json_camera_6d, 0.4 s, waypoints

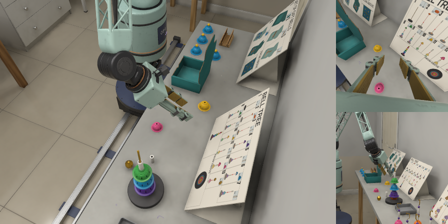R 59 -13 988, 61 36 71, 24 77 -60, 62. Base. Camera 935, -1 -60 -80
{"arm": {"position": [0.059, -0.013, 0.988], "rotation": [0.758, -0.530, -0.381, 0.236, 0.767, -0.597], "gripper": 0.062}, "base": [0.000, 0.000, 0.000]}

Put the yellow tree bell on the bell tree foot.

{"arm": {"position": [0.118, -0.045, 1.059], "rotation": [0.595, -0.780, -0.193, 0.644, 0.606, -0.467], "gripper": 0.062}, "base": [0.000, 0.000, 0.000]}
